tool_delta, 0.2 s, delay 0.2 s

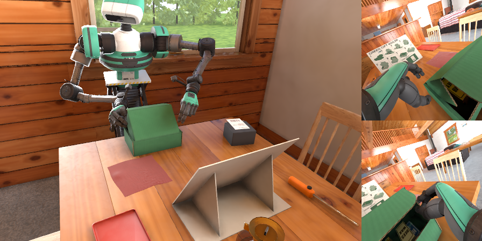R -232 505 986, 62 37 -69, -67 -21 -71, 0, tips 18 36 125, 26 51 125, 6 47 122, -10 43 56, -22 42 51. L 18 485 1022, -28 91 -31, -4 31 95, 57, tips 15 -11 124, 24 -83 126, 6 -83 125, -10 -40 66, -22 -39 60. Base. Camera 607, 2 44 90, 100 -4 0

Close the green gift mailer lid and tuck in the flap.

R500500500500500499500t493524490i494486494m500498499r500500500l500500500 L494482503495495515501t500500500i500499500r500500500l500500500 B500500500
